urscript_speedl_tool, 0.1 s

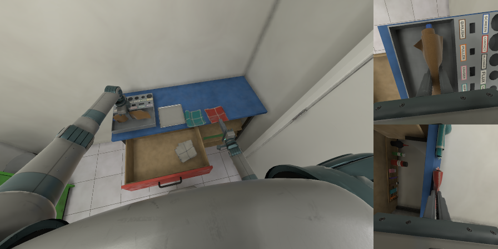R 246 808 528, -21 10 97, -1 -100 10, 4. L -406 783 551, -2 100 8, -22 -8 97, 17. Base. Head -12 58. Camera 1607, 0 85 53, 100 0 0

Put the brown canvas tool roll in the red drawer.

speedl(in_tool([0.004, 0.050, -0.005, 0.15, -0.01, 0.02]), a=5) # right
rq_move(251) # right
speedl(in_tool([0.000, 0.001, -0.061, -0.04, -0.02, 0.00]), a=5) # left
rq_move(239) # left
set_base([0.000, 0.000, 0.00])
set_head([0.00, 0.00])
